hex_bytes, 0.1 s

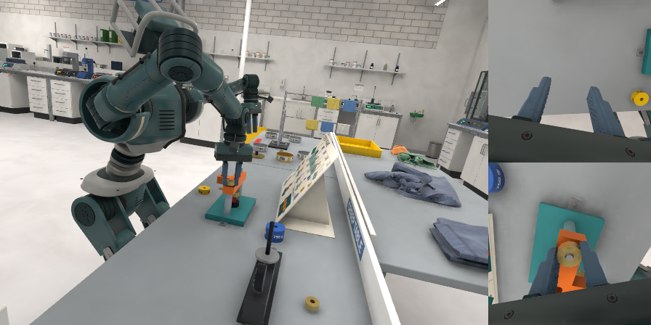R -8 315 853, 0 100 0, -97 0 -24, 27. L 60 213 1252, 15 99 -8, -47 0 -88, 48. Base. Camera 448, 3 28 96, 99 -11 0

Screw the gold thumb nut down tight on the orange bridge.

800800800800800800D6C80080080080080080090C800800800
